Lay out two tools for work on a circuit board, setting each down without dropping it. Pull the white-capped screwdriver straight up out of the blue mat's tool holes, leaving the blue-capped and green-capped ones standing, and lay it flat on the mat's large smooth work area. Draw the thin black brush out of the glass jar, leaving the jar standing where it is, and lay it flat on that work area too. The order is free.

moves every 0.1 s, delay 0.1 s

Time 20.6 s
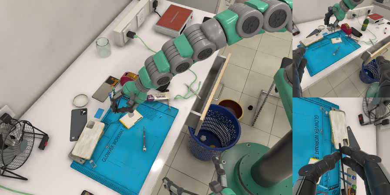C554 R474683365438578488423444532000t500491646i512507647m488509647e572603390 L531650296464547581590497542126t500575645i512426647m488426647e614593244

R516529446512490489500
R515531447512490489500
R515536452512490489500
R514540456510491491500
R511544465508493493500
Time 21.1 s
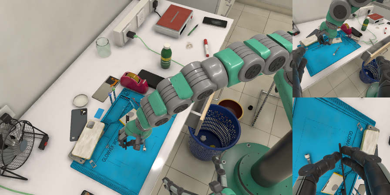C554 R483699336459591497409459505000t500491646i512507647m488509647e568617360 L531650296464547581590497543126t500575645i512426647m488426647e614593244

R506546476505496496500
R504542486502498498500
R501528495
R501518499
R500507500500500501500
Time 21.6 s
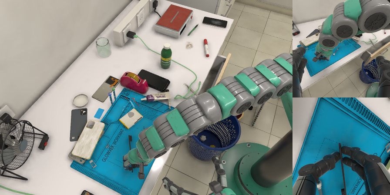C554 R486721325466594502406466495000t500491646i512507647m488509647e565637348 L531650296464547581590497542126t500575645i512426647m488426647e614593244

R500501500
hold
hold
Rt500504498i500496498m500497499
R500499500t500501500i500499500m500499500
R500498500t500499500i500501500m500501500
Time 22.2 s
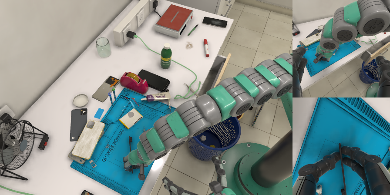C554 R486722325466594502406466495000t500491646i512507647m488509647e565638348 L531650296464547581590497542126t500575645i512426647m488426647e614593244

R500497500t500499500i500502500m500502500
R500497500t500498500i500502500m500502500
R500494501t500497500i500503500m500503500
R501483501t500494500i500508500m500506500
R503473502t500489499i500512499m500511499e507479502
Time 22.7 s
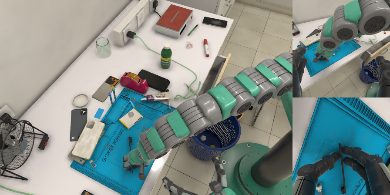C554 R486720325466594502406466495005t500488646i512510648m488511647e566636348 L531650296464547581590497542126t500575645i512426647m488426647e614593244

R507471504497499503500t500485499i500516499m500516500e513468508
R510475506494498506500t500484499i500516499m500516500e517460517
R513478506493497507500t500489500m500511500
R513478506493497508500
R514478508493497508500
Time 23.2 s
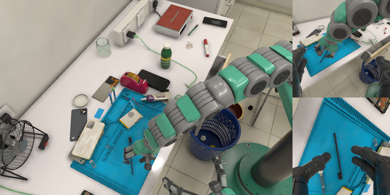C554 R490707327458591494410458495041t500470645i512528647m488529647e572619355 L531650296464547581591497542126t500575645i512426647m488426647e614593244

R516479510492497509500 L500500500
R517479510491497509500e516472537
R517478509491496509500e516476537
R517478507492496508500e515477529
R515480508493497506500 L500500500
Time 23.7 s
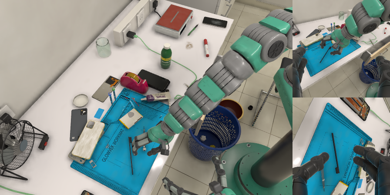C554 R498695330443580480419441498045t500468646i512531646m488531647e581603372 L531650296464547581591497542126t500575645i512426647m488426647e614593244

R508489507
hold
hold
R500501500500500500500
hold
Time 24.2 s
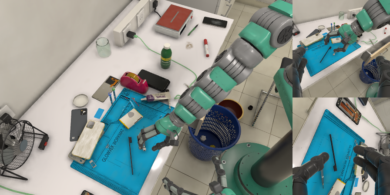C554 R502690332439575473423437499045t500468646i512531646m488531647e585597377 L531650296464547581590497542126t500575645i512426647m488426647e614593244

hold
hold
hold
hold
hold
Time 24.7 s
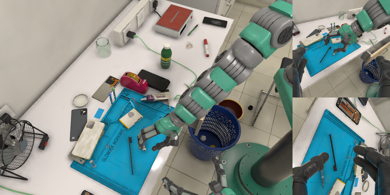C554 R502690332439575473423436499045t500468646i512531646m488531647e586597376 L531650296464547581591497542126t500575645i512426647m488426647e614593244

hold
hold
hold
hold
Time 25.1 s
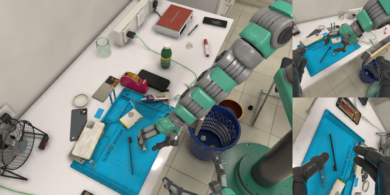C554 R502690332439575473423436499045t500468646i512531646m488531647e586597376 L531650296464547581591497542126t500575645i512426647m488426647e614593244

hold
hold
hold
hold
R500500500
done
